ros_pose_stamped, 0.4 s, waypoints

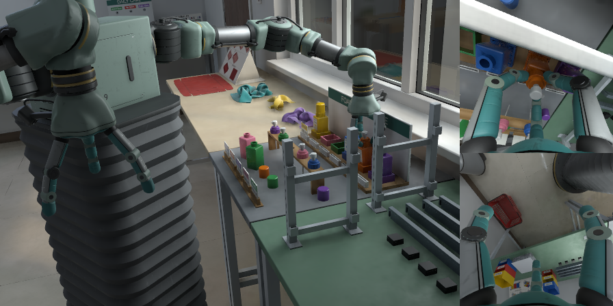R 437 -284 334, 0 0 -100, 0 100 0, 142, tips 0 -82 147, 71 41 147, -71 41 147. L 449 626 99, 4 5 -100, 97 24 5, 28, tips 0 22 146, 19 -11 145, -19 -11 146. Base. Camera 1024 -613 620, -63 68 -37, 76 65 -9
right_pose: {position: {x: 0.4369, y: -0.2844, z: 0.3338}, orientation: {x: 0.000, y: -1.000, z: 0.000, w: 0.001}}
right_gripper: {position: 0.1421}
right_thumb: {thumb_x: 0.0000, thumb_y: -0.0818, thumb_z: 0.1467}
right_index: {index_x: 0.0707, index_y: 0.0408, index_z: 0.1467}
right_middle: {middle_x: -0.0707, middle_y: 0.0408, middle_z: 0.1467}
left_pose: {position: {x: 0.4488, y: 0.6255, z: 0.0988}, orientation: {x: -0.617, y: -0.786, z: -0.033, w: 0.000}}
left_gripper: {position: 0.0280}
left_thumb: {thumb_x: 0.0000, thumb_y: 0.0216, thumb_z: 0.1457}
left_index: {index_x: 0.0193, index_y: -0.0110, index_z: 0.1455}
left_middle: {middle_x: -0.0194, middle_y: -0.0108, middle_z: 0.1461}
base: {forward: 0.0000, left: 0.0000, turn_left: 0.000}

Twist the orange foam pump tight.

right_pose: {position: {x: 0.4371, y: -0.2845, z: 0.3337}, orientation: {x: 0.000, y: -1.000, z: 0.000, w: 0.001}}
left_pose: {position: {x: 0.4496, y: 0.6254, z: 0.0986}, orientation: {x: -0.913, y: -0.407, z: -0.029, w: 0.014}}
left_gripper: {position: 0.0130}
left_thumb: {thumb_x: 0.0000, thumb_y: 0.0019, thumb_z: 0.1359}
left_index: {index_x: -0.0050, index_y: 0.0035, index_z: 0.1305}
left_middle: {middle_x: 0.0074, middle_y: 0.0033, middle_z: 0.1303}
